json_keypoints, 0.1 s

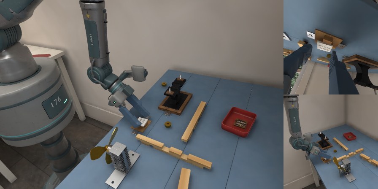R 544 23 840, 70 -15 -70, 21 98 0, 54. Base. Camera 733 -509 1340, -28 77 -58, 96 25 -12
{"arm": {"points": [460.2, 41.1, 924.4, 536.1, -13.4, 840.5, 551.6, 58.8, 840.2]}, "base": [0.0, 0.0, 0.000]}

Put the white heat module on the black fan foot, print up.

{"arm": {"points": [459.3, 38.8, 915.6, 535.2, -15.5, 831.7, 550.6, 56.7, 831.4]}, "base": [0.1, 0.0, 0.000]}
